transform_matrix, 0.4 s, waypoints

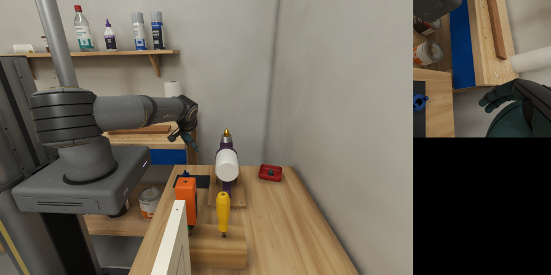R 336 195 162, 33 22 -92, -54 84 1, 64, tips 13 1 105, 17 78 105, 4 77 105. Base. Camera 452 -501 486, -8 92 -38, 100 7 -2
matrix: -0.773 -0.543 0.330 0.336 -0.496 0.840 0.220 0.195 -0.396 0.006 -0.918 0.162; gripper: 0.064; thumb: 0.013 0.001 0.105; index: 0.017 0.078 0.105; middle: 0.004 0.077 0.105
base: 0.000 0.000 0.000

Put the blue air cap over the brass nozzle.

matrix: -0.694 -0.651 0.307 0.288 -0.597 0.759 0.261 0.195 -0.403 -0.002 -0.915 0.057; thumb: 0.013 0.001 0.104; middle: 0.004 0.078 0.106
